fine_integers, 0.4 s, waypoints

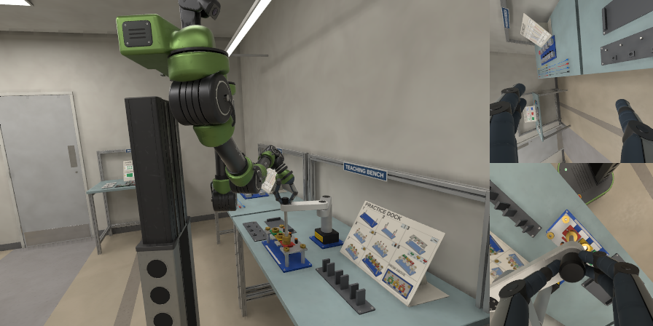R 357 329 1139, 0 1 -100, -91 41 0, 23, tips 0 -21 144, 12 19 145, -12 20 145. L 93 630 1172, 3 82 -58, -2 -58 -82, 126, tips 0 75 145, 12 -74 147, -12 -74 147. Base. Camera 182 -848 1522, -1 99 -16, 100 0 -6
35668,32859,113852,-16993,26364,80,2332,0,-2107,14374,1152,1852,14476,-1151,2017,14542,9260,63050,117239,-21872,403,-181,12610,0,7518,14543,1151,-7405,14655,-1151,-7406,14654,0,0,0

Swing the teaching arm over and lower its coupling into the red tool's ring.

35614,32820,114047,-17123,26373,1,2611,0,-2332,14393,1152,2037,14491,-1151,2242,14563,9367,63176,117184,-21861,481,-251,12610,0,7518,14543,1152,-7410,14652,-1151,-7410,14653,2,9,-1
